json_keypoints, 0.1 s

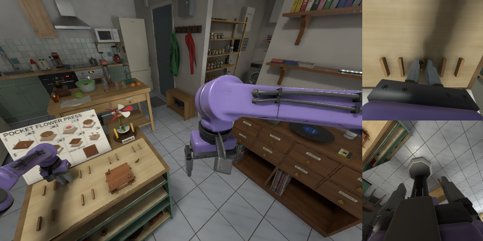R 340 -114 1227, 0 0 -100, 0 -100 0, 94. L 589 546 892, -1 0 -100, -33 94 0, 19. Camera 138 -12 1537, 81 -11 -57, -14 -99 0
{"right": {"points": [339.8, -114.0, 1346.9, 339.8, -57.0, 1226.9, 339.9, -171.0, 1226.8]}, "left": {"points": [589.9, 545.8, 1012.3, 582.4, 564.3, 892.3, 595.4, 527.1, 892.3]}}

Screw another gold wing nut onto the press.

{"right": {"points": [339.8, -114.0, 1346.8, 340.0, -56.9, 1226.9, 339.9, -170.9, 1226.8]}, "left": {"points": [589.8, 546.0, 1012.2, 584.5, 558.3, 892.3, 593.0, 533.6, 892.2]}}
